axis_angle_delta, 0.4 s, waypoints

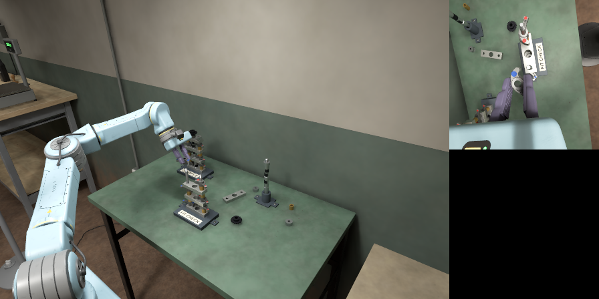R 602 158 220, 1 -56 -83, -100 -1 -1, 19. Base. Camera -26 -592 767, 67 58 -47, 63 -77 -5

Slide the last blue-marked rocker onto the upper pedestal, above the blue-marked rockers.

position: -0.3 -0.3 0.0; rotation: 0.00 -0.02 -1.00 0.7; gripper: 0.0
base: 0.0 0.0 0.0
